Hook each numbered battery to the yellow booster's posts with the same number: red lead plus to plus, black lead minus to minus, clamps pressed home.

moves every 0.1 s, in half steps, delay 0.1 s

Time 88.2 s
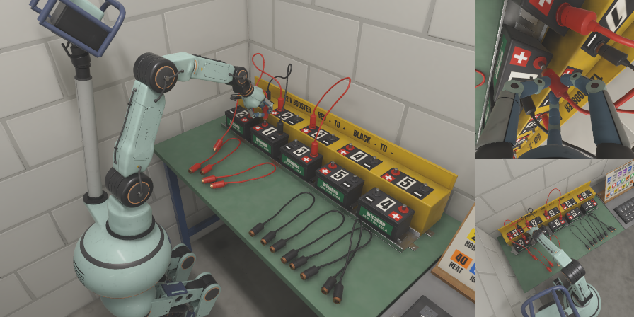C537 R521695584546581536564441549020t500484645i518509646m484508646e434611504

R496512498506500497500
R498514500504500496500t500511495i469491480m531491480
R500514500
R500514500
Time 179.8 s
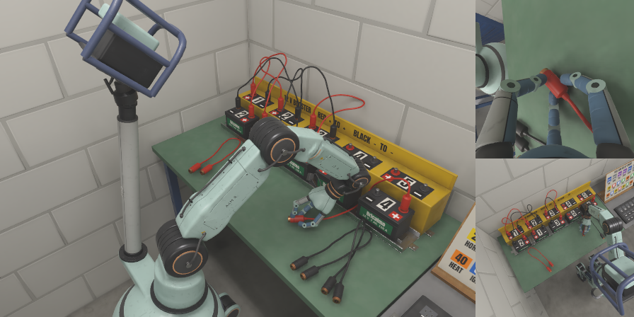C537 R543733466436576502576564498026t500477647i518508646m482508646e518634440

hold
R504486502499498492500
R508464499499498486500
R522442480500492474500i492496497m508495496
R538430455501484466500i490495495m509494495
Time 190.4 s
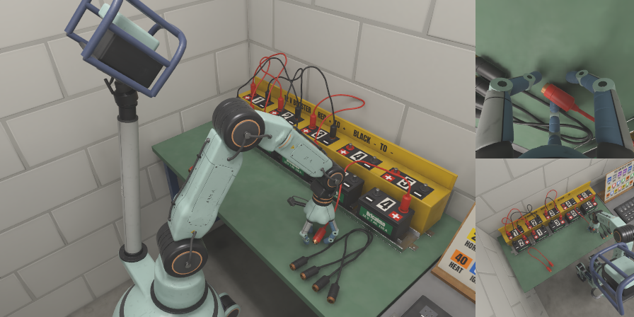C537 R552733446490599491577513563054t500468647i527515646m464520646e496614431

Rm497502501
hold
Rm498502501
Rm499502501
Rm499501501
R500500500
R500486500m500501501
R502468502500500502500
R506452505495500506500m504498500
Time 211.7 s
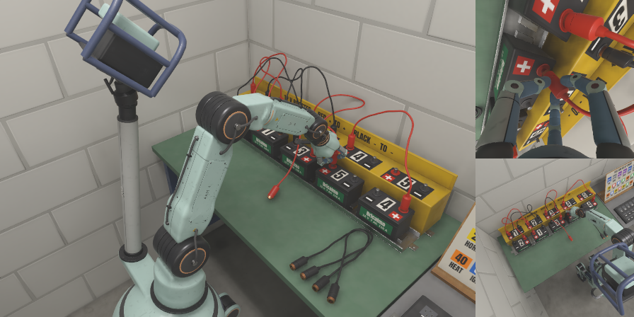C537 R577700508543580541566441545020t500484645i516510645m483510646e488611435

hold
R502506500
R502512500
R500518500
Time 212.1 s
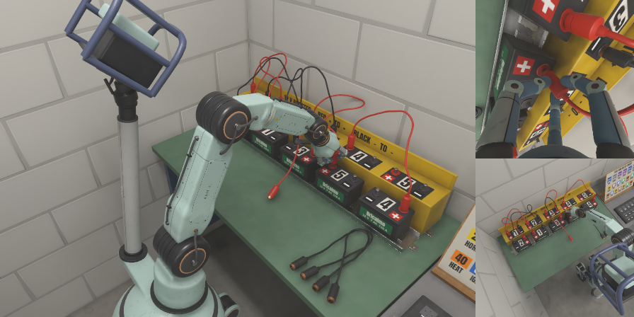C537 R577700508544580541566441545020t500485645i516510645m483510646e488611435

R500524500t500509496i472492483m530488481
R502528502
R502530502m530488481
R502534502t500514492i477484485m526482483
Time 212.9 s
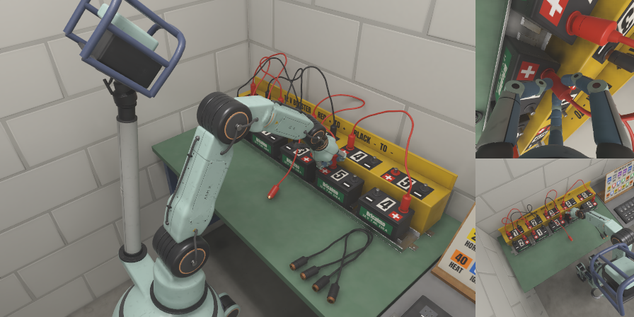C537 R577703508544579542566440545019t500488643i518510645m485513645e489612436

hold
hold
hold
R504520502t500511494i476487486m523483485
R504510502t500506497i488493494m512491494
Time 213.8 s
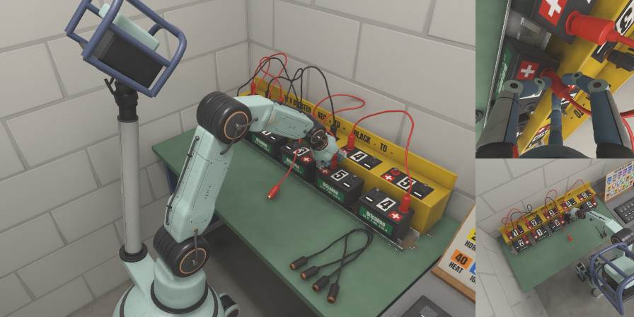C537 R577702508544580542566440545025t500484643i521511645m482514646e488611435

R498460498
R487440491498502500500
R473424483494504499500t500497500i499500500m499499500
R447424467486506503500t500494502i500501501m498499501
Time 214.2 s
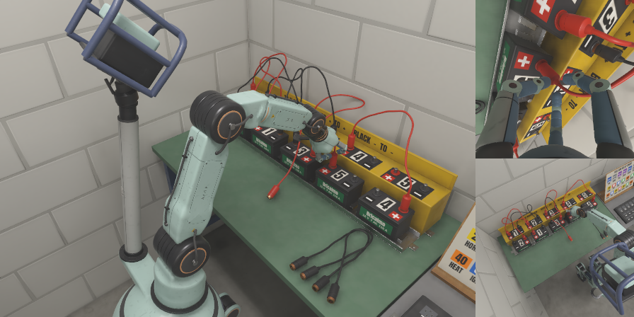C537 R574690506545580539566440545026t500484643i521511645m482515646e482608431

R418436450479508508500t500489503i504503501m493501501
R400462448474504522500t500490503i505503501
R394486456470500537500t500493501m495501500
R402498473468498545500t500496500
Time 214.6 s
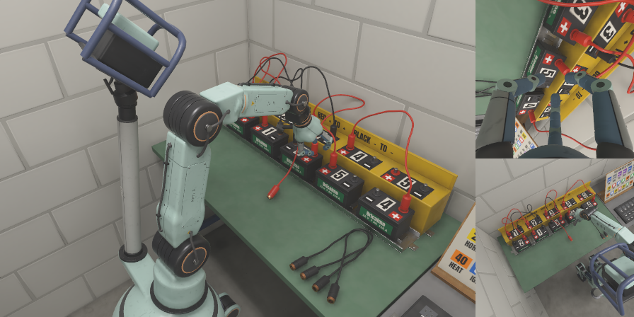C537 R553681495533592523575460552041t500472646i525514646m476515647e471603422

R415502488467496547500t500498500i501501500
R433516508467496547500
R449534525468496545500
R461566534470496543500
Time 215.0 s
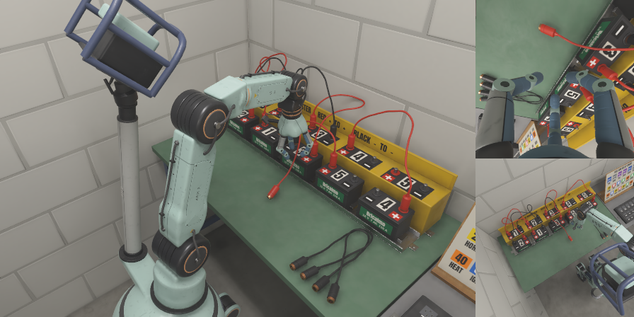C537 R537684495501600500581499558043t500470646i526515646m475515646e479607431

R465594535472496540500
R471608529477496532500
R475608526481496526500
R482588520486496521500
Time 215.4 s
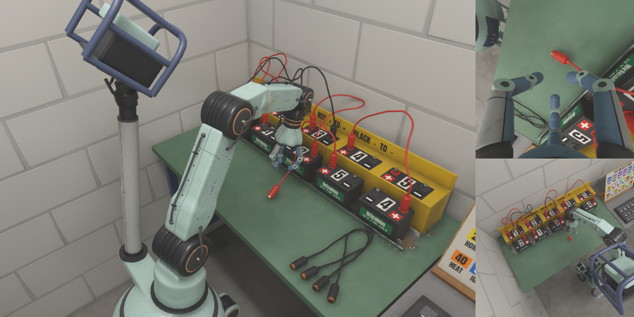C537 R530709501474595480575533558043t500470646i526515646m475515646e492619449

R487560515491498513500
R493532507
hold
hold
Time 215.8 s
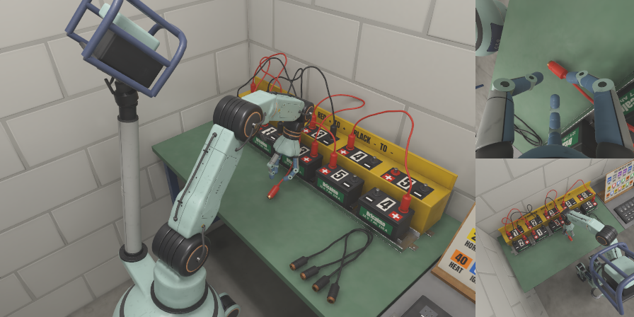C537 R528714503471593477573537557043t500470646i526515646m475515646e495624454

R500500500500500500500
hold
hold
hold
R498506500498494504500
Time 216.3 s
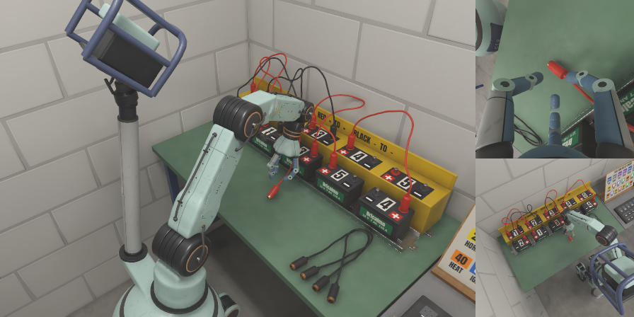C537 R528714503471593477573537557043t500470646i526515646m475515646e495624454

R496518502495488506500
R492538501493482509500
R490552499491480511500
R490552497493486507500
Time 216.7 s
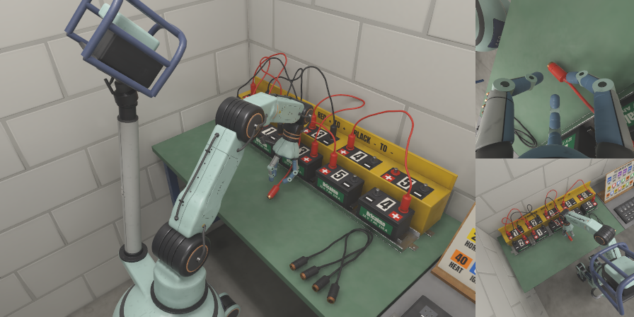C537 R527722503468589469563545563043t500470646i526515646m475515646e498629460

R492544495496494502500
R495534493
R497528494t500505500i495497500m504497500
R498518498t500511500i490494500m510494500
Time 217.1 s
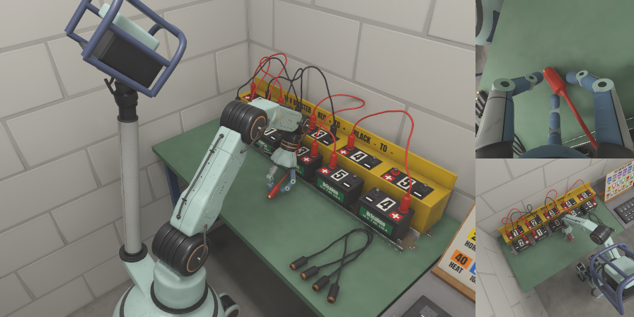C537 R525729502468589466561547564043t500471646i526515646m475515646e499632462

Rt500512500i490494500m510494500
R500502500t500512500i490494500m510494500
R500502500t500502498i496498497m504497497
R500504500t500504496i493496495m507496495
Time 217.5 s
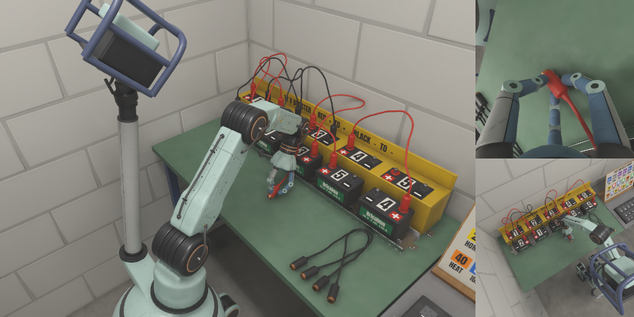C537 R525731501468589466561546564025t500481648i518511648m482511648e499632462

R500506500t500505496i492495494m508495494
Rt500507497m508496496
Ri491495496m509496496
Rt500508497i490495496m510496496
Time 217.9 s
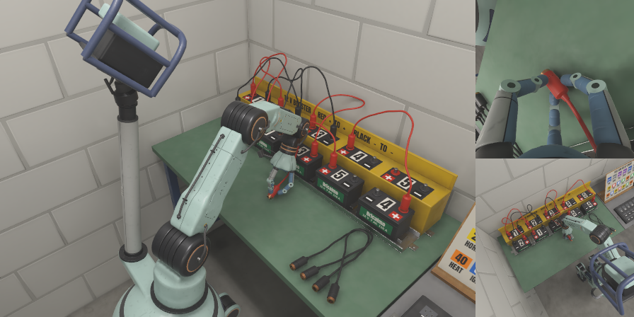C537 R525731501468588466561547564024t500479646i517509646m483509645e500633462

Rt500509496i489494495m511495495
Rt500510496i488494494m512494494
Rt500511496i487493494m513494494
R500500500t500511495i486492492m514493493
R504482504504500496500
R508462503509500493500t500512494i484491491m516492492
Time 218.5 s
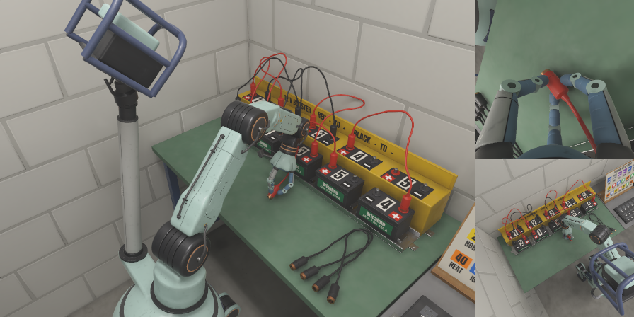C537 R525731501468589466561546564023t500481645i517509645m483509645e499632462

R516438479518502484500t500511495i483492491m517492491
R527426450527504474500t500512495i482491490m518492490
R540426421529506471500t500513494i481491489m519491489
R547432408529506471500i480490489m520491489
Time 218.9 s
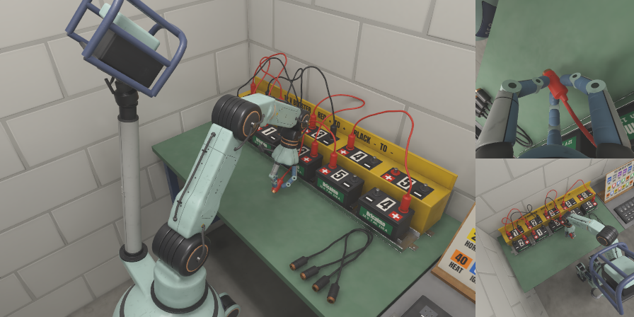C537 R532715492484597484569523569021t500483645i517509645m484509645e490616444

R540420419531508469500t500513493i479489487m521490487
R526402438534508463500t500514493i478489487m522490487
R514386457532508461500t500515492i477488486m523489486
R509378471532508465500i475488485
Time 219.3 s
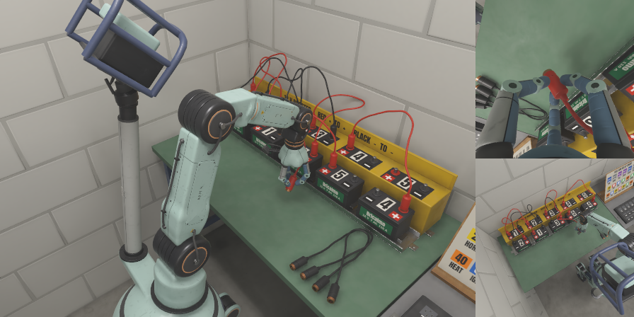C537 R538698479507600506574491567020t500483644i517509645m484509645e469603421

R514378475527506468500t500516492i475488484m524488485
R529382473523506470500
R549394469520506476500
R572404467516504479500
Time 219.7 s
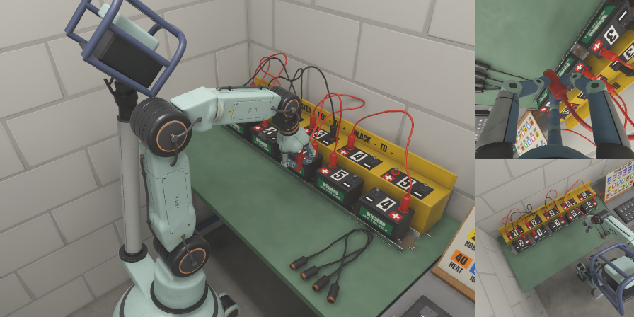C537 R544671474531592525571460558020t500483644i517509645m484509645e452601410

R588416464512502483500
R598426463511502485500
R608442464509504489500i474488484m525489485
R616456467505504490500
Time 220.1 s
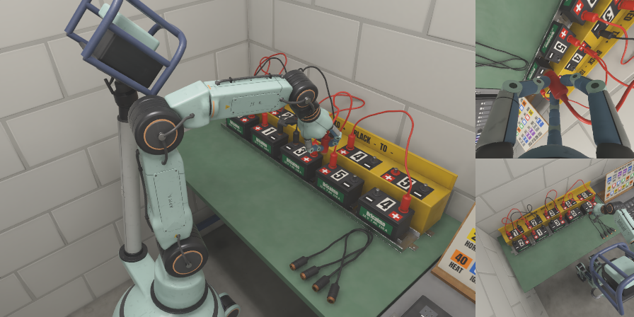C537 R563653466541585533567447552020t500483644i517509645m484509645e458601417

R621468473505502492500
R622474486
R617486517502500496500
R614498549
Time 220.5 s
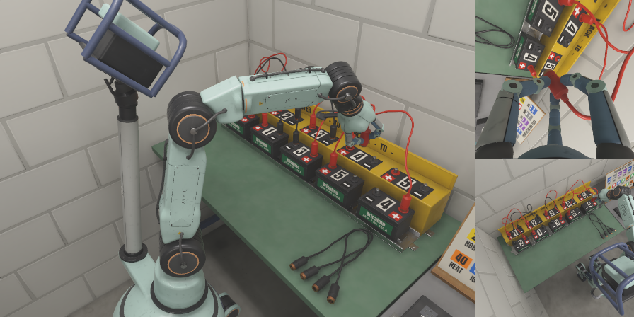C537 R590646461544583535566444550020t500483644i517509645m484509645e481606423

R606508570
R599520578
R584550570
R567580557
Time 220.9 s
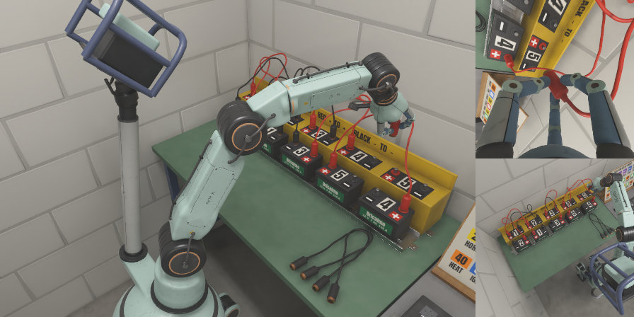C537 R615652477544583535565444551020t500483644i517509645m484509645e506620431

R546598541t500515492i473489483m525490484
R530606527
R519602516
R513592511t500517491i474486484m524486484
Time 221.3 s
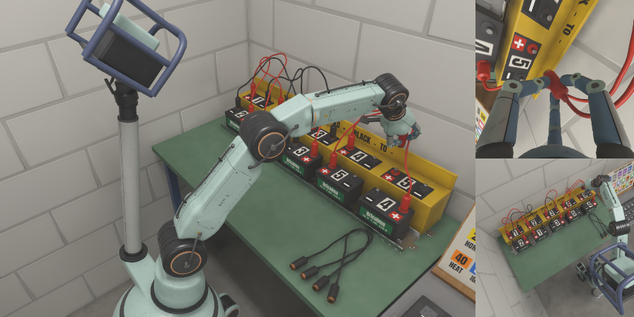C537 R623672483545582535565443550020t500483644i517509645m484509645e512626434

R505568507
R502550502
R500526500
hold
